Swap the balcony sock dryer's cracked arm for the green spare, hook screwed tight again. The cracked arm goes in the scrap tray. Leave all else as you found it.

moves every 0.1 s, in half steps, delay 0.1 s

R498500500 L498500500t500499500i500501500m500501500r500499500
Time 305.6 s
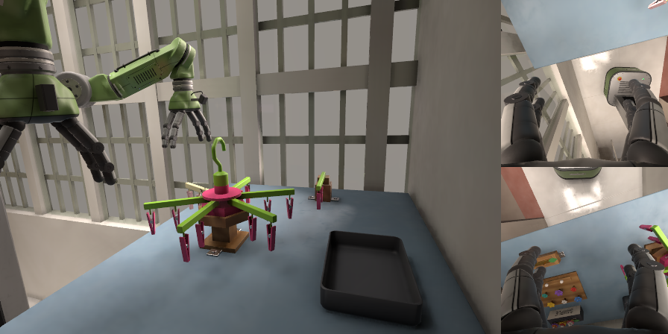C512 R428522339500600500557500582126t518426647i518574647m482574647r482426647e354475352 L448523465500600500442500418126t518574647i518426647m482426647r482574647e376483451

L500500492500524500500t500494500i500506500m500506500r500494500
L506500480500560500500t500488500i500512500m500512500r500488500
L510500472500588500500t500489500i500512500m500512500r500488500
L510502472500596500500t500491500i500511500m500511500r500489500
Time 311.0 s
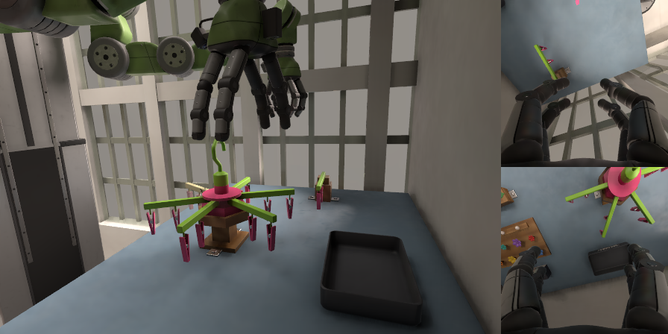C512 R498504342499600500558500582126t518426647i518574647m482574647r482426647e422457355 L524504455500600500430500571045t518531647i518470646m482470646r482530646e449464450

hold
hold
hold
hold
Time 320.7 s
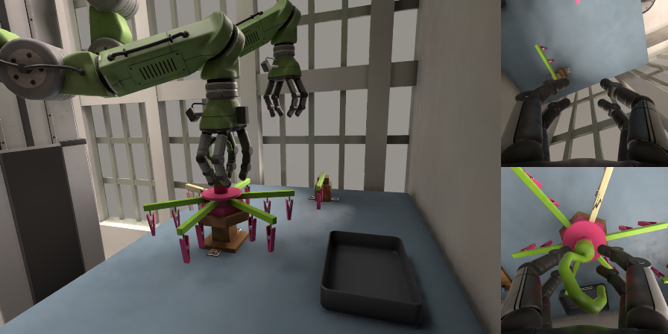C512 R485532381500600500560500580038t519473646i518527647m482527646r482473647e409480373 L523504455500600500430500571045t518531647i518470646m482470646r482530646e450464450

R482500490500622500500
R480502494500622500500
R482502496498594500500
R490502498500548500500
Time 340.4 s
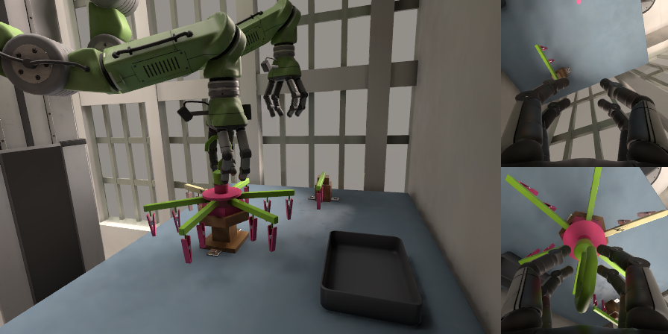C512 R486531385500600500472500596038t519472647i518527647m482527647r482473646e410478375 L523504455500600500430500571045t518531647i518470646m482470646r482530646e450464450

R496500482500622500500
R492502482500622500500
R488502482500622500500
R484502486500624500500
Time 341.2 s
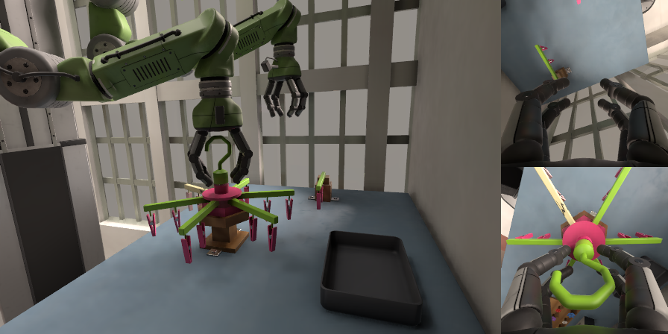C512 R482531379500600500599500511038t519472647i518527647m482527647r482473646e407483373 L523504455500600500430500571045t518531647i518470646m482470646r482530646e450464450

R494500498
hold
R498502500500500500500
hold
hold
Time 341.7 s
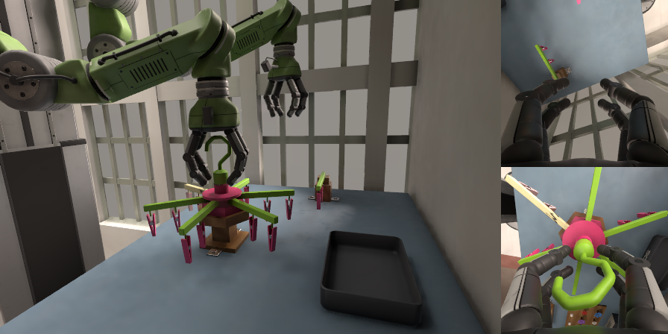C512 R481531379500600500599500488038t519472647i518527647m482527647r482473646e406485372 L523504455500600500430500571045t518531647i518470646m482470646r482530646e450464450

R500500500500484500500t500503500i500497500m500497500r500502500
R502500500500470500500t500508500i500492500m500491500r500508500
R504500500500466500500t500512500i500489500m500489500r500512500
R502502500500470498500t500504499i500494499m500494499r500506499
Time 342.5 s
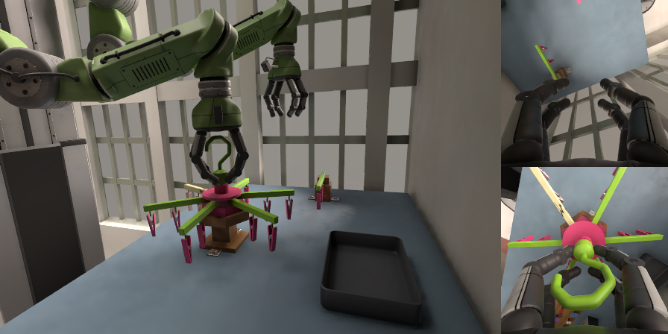C512 R483531379500600500598500519024t519480646i518520646m482509643r482489643e407483373 L523504455500600500430500571045t518531647i518470646m482470646r482530646e450464450

R512500508500384500500m500493497r500508497
R510500512500378498500
R508500516500378498500t500516494r500507497
R504500516500380500500
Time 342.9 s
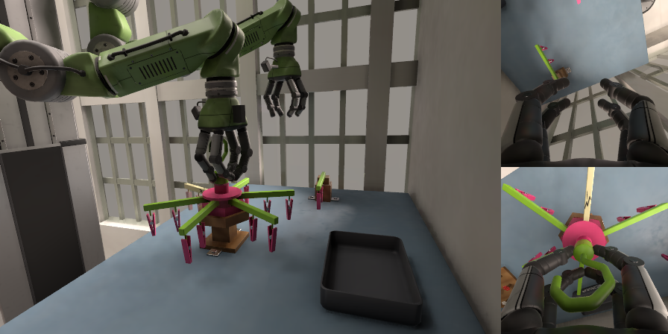C512 R485531381500600500558500581023t518480646i518519646m482505642r482494641e410481373 L523504455500600500430500571045t518531647i518470646m482470646r482530646e450464450

R500500518500380500500
R498500518500380500500
R494500516500380500500
R488500516500378500500
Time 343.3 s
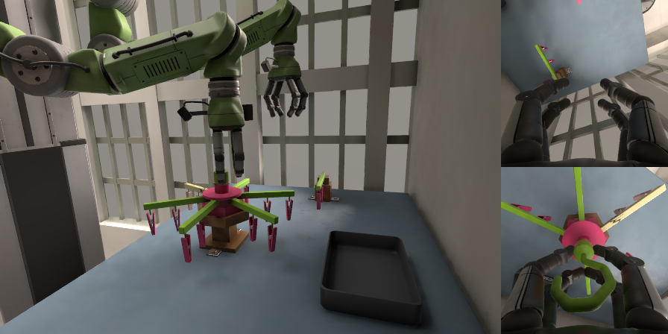C512 R486531385500600500477500597023t519480646i518519646m482505642r482494641e410478375 L523504454500600500430500571045t518531647i518470646m482470646r482530646e450464450

R486500512500378500500
R484502510500380500500
R482500506502380500500
R480500504502380500500
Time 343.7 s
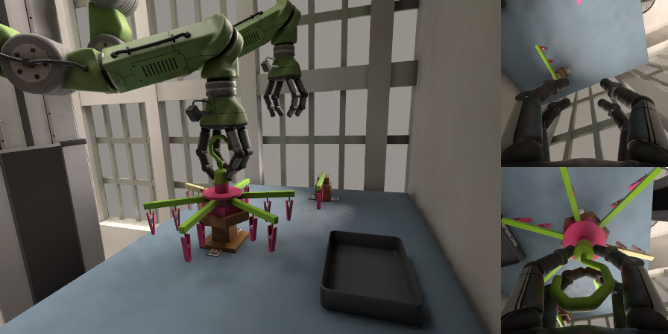C512 R484531388500600500411500545023t519480646i518520646m482505642r482494641e408478376 L523504454500600500430500571045t518531647i518470646m482470646r482530646e450464450

R480500500500380500500
R480500496500378498500
R482500492500378498500
R484500490500380500500
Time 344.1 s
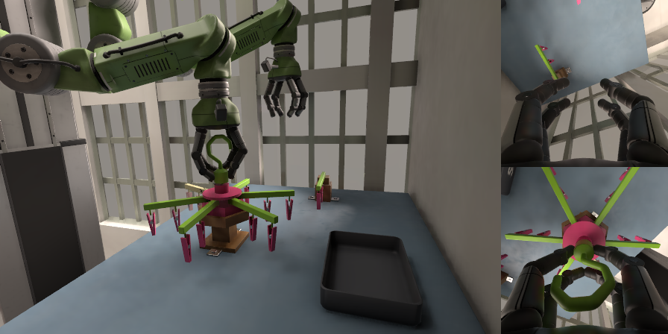C512 R480531388500600500407500462023t519480646i518520646m482505642r482494641e405478376 L523504454500600500430500571045t518531647i518470646m482470646r482530646e450464450

R486500486500380500500
R488500484500378500500
R492500482500378500500
R496502482500380500500
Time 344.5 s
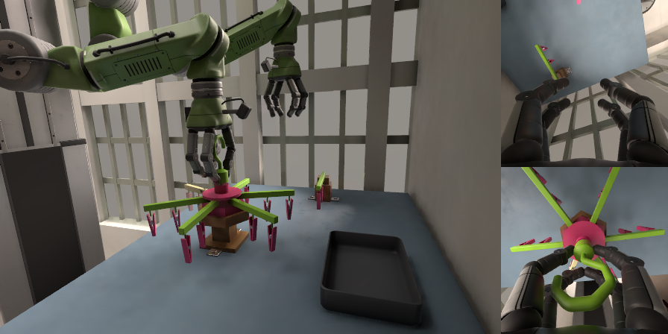C512 R478531385500600500469500405023t519480646i518520646m482505642r482494641e402476374 L523504454500600500430500571045t518531647i518470646m482470646r482530646e450464450

R500502482500380500500
R502500484500386500500
R502496490500426500500
R500492496
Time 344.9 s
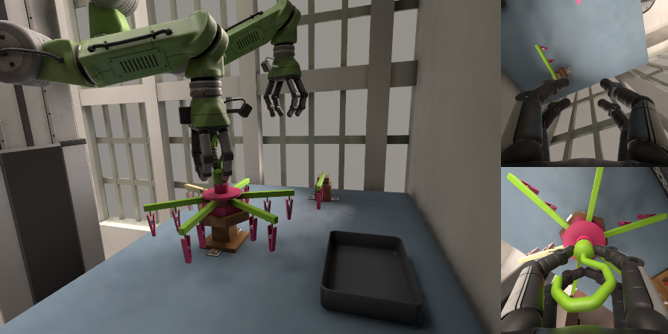C512 R478531381500600500550500413023t519480646i518520646m482505642r482494641e402473373 L523504455500600500430500571045t518531647i518470646m482470646r482530646e450464450

R498488500500496500500t500513496i500480493m500496499r500504499
R496486500t500508498i500487496m500502502r500498502
R498490500t500507498i500489497m500504502r500496502
Rm500503501
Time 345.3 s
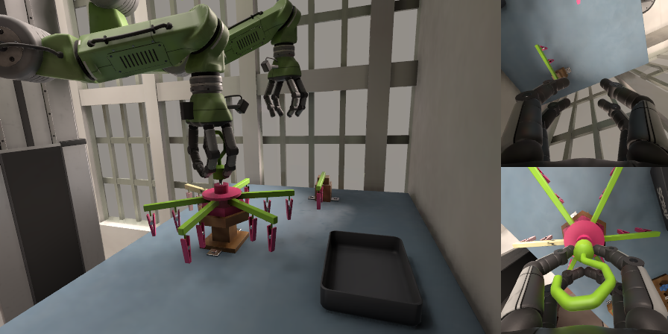C512 R478528381500600500561500420024t519480647i518520647m482506643r482493642e402471373 L523504455500600500430500571045t518531647i518470646m482470646r482530646e450464450

R498500500
hold
hold
hold
R492484490500508500500 L482508472500510500500
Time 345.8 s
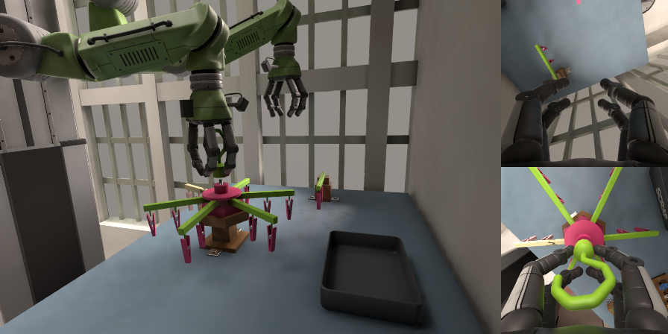C512 R478528381500600500560500420024t519480647i518520647m482509644r482490643e402471373 L523504455500600500430500571045t518531647i518470646m482470646r482530646e450464450

R484470476500516500500 L466516440500522500500
R470474446500532500500 L452522414500538500500
R454492418500548500500t500509497i499486495m500498499r500503499 L444524400500552500500
R444500398500566500500t500511496i499484494m500496498r500505498 L442528396500564500500
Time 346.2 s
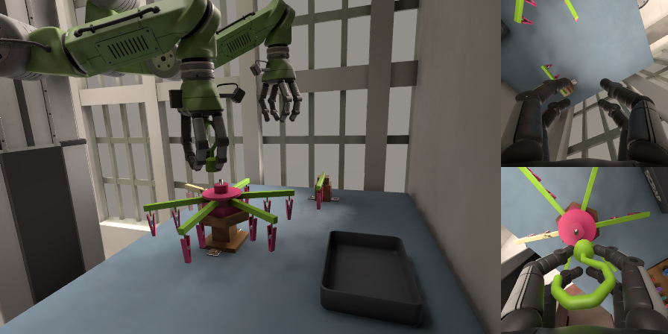C512 R474523374500600500547500411024t519480647i518520647m482509644r482490643e399471371 L517507442500600500445500584045t518531647i518470646m482470646r482530646e444467447

R440502392500578500500t500512495i499482493m500494497r500506497 L442530396498570500500
R438502388498588502500t500514495i499480492m500493497r500506497 L444530396498576502500
R438502388498590502500t500515495i499478491m500492497r500507497 L444530396498580502500
R438502386500588502500i499477491m500492497r500508497 L444528396498580502500
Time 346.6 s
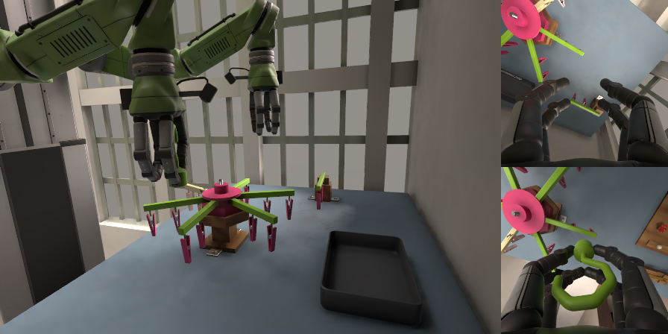C512 R462523351500600500492500400023t519480646i518520647m482506642r482493642e389475363 L505513420501600501493500600045t518531647i518470646m482470646r482530646e435472442

R438502386500582500500t500515494i499477491 L442528396498580502500e476512480
R440502388498568502500i499477491 L444528396498576500500
R444502398498554502500 L444528400498570500500
R464502434498532502500 L450530410498558500500
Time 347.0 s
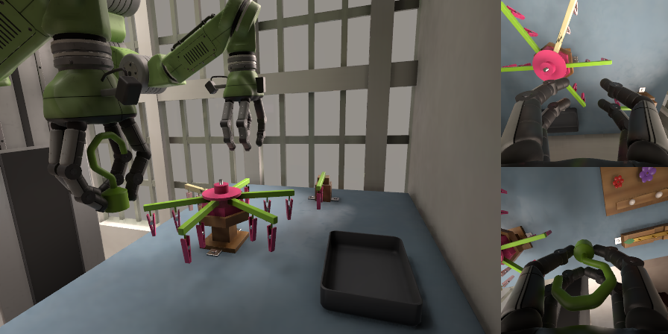C512 R450523328500600501442501418023t519480646i518519647m482506642r482494642e381478357 L494518398500600500547500588045t518531647i518470646m482470646r482530646e430476437

L460534424498546500500
R498502498 L468544440498536500500
Rt500511496i499483494m500498499r500501499 L476550456498526500500
Rt500507498i499489496m500504501r500496501 L482552470498516500500
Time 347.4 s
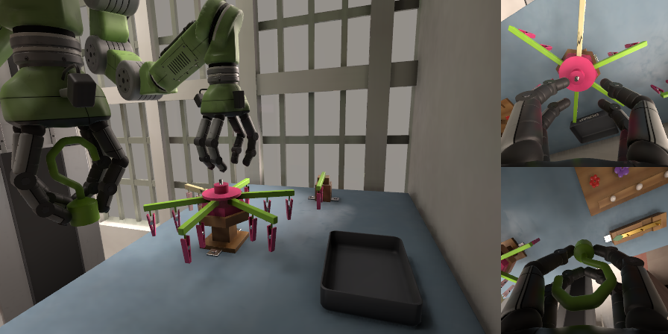C512 R447523323500600500435500424023t519480646i518520647m482506642r482494642e380478355 L486526383500600500573500568045t518531647i518470646m482470646r482530646e429480433

Ri499489496 L488548484498508500500
Ri499489496 L494540494
Ri499489497r500499501 L498530500
L500518500
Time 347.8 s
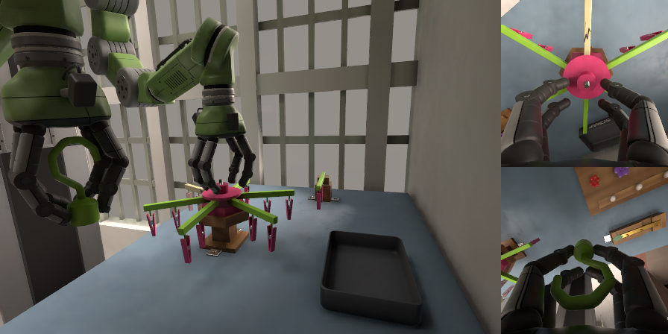C512 R447523323499600500435500424024t519480647i518520647m482509643r482490643e380478355 L484535380500600500577500564045t518531647i518470646m482470646r482530646e428484432

Ri499489496 L500506502500500500500
hold
Ri499488496
Ri499489496 L498502500
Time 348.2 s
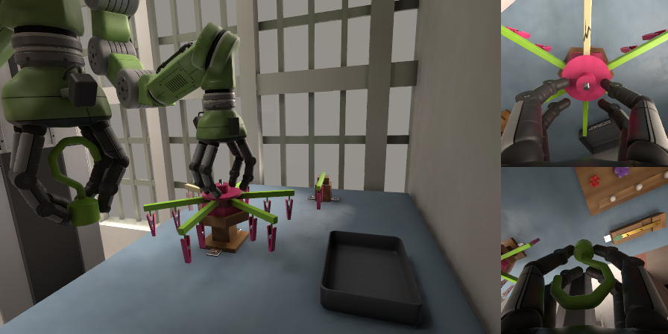C512 R447523323499600500435500424024t519480647i518520647m482509643r482490644e380478355 L484536380500600500577500564045t518531647i518470646m482470646r482530646e429485432

Ri499489496
Ri499489496
R500502502i499489496
Ri499489497
Ri499489497
Ri499489497
Ri499488496
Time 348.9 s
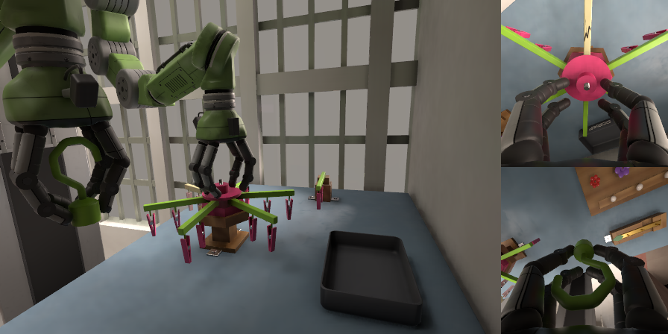C512 R447523323499600500435500424024t519480647i518520647m482509643r482490644e380478355 L484536380500600500577500564045t518531647i518470646m482470646r482530646e428485432

Ri499488496 L500502502t500495500i500505500m500505500r500495500
Ri499488496 L504502502t500489500i500511500m500511500r500489500
Ri498489496 L506502502t500488500i500512500m500512500r500488500
Ri498489496 Lt500498500i500503500m500503500r500497500
Ri498489496 Lt500495498i500508498m500508498r500492498
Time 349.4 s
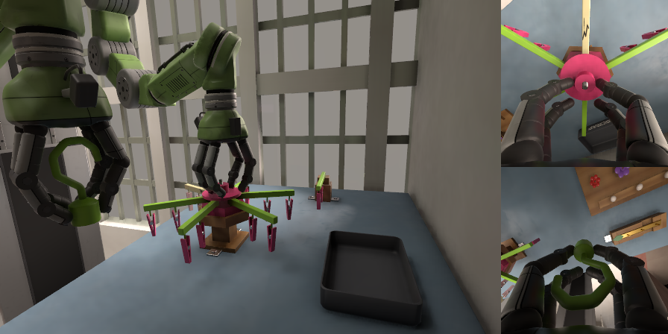C512 R447523323499600500435500424024t519480647i518520647m482509643r482490644e380478355 L485536380500600500577500564027t518521647i518478647m482478647r482522647e429485432

Ri498489496 Lt500491496i500514495m500512495r500488495
Ri498489497 Lt500488496i500517494m500516494r500484494
Ri498489497 Lm500511496r500489496
Ri498489497 Lt500489497i500516495
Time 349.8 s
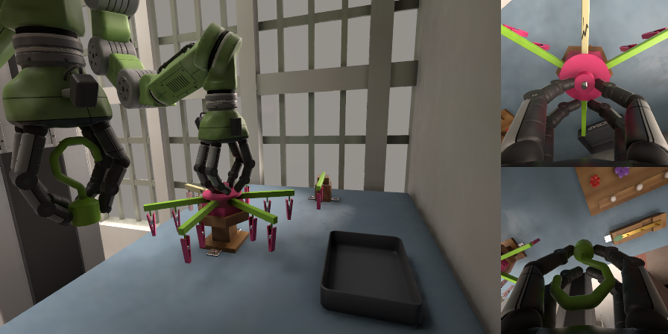C512 R447523323499600500435500424024t519480647i518520647m482509643r482490644e380478355 L485537380500600500577500564023t518520646i518480646m482490642r482510642e429485432

Ri498489496
Ri498489496 Lm500502500
Ri498489496
Ri498489496 L498496500
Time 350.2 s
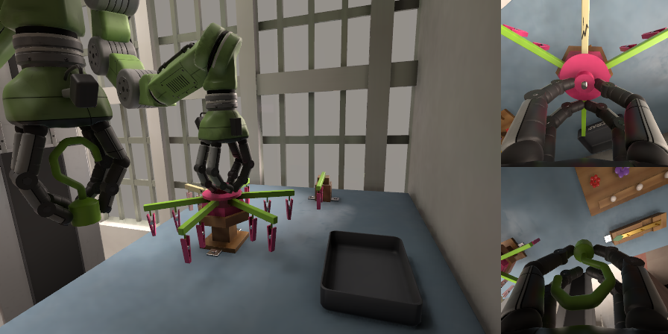C512 R447523323499600500435500424024t519480647i518520647m482509643r482490644e380478355 L485537380500600500577500564023t518519646i518480646m482493642r482507641e429485432

Ri498489496 L498482500
Ri498489497 L498464502
Ri498489497 L498448502
Ri498489497 L498452500
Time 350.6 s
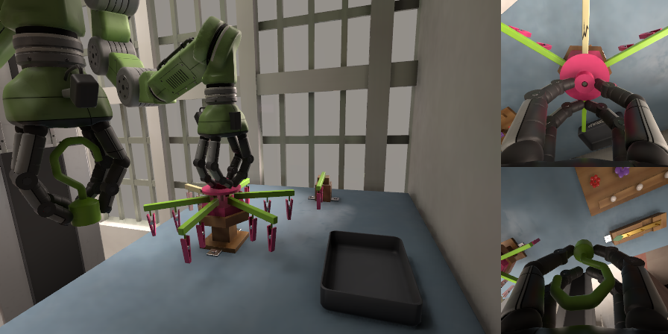C512 R447523323499600500435500424024t519480647i518520646m482509643r482490644e380478355 L485533380500600500577500564023t518519646i518480646m482493642r482507642e429484432

Ri498489496 L500474500
Ri498489496
Ri498489496
Ri498489497
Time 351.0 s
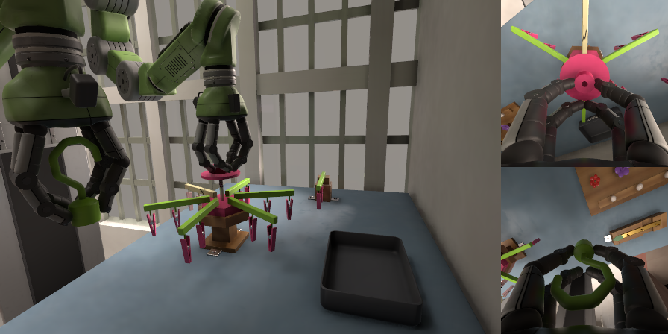C512 R447523323499600500435500424024t519480647i518520647m482509643r482490644e380478355 L485526380500600500577500564023t518519646i518481646m482493642r482507642e430481431

Ri498489497
Ri498489497
Ri498489496 L498502502
Ri498489496
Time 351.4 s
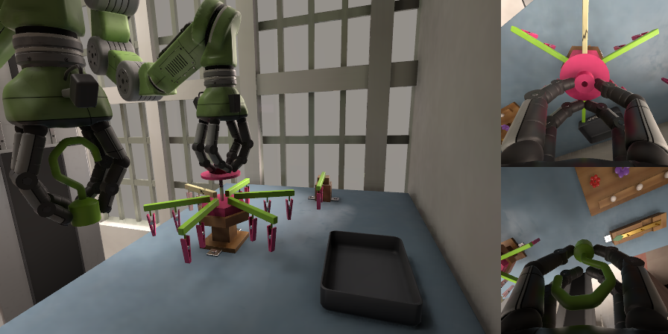C512 R447523323499600500435500424024t519480647i518520647m482509643r482490644e380478355 L485526380500600500577500564023t518519646i518481646m482493642r482507642e430481431

Ri498489496
Ri498489496 L498502502
Ri498489497
Ri498489497 L500502506
Ri498489497 L516500532
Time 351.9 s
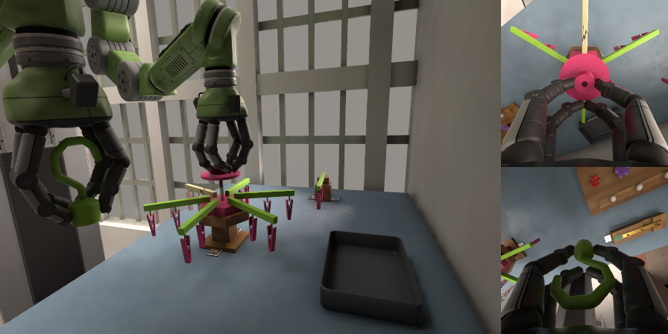C512 R447523323499600500435500424024t519480647i518520647m482509643r482490644e380478355 L485527380500600500577500564023t518519646i518481646m482493642r482507642e430481431

Ri498489496 L532500564
R498502502i498489496 L548500592
Ri498489496 L556502606
Ri498489497e498490500 L558502612e514514526
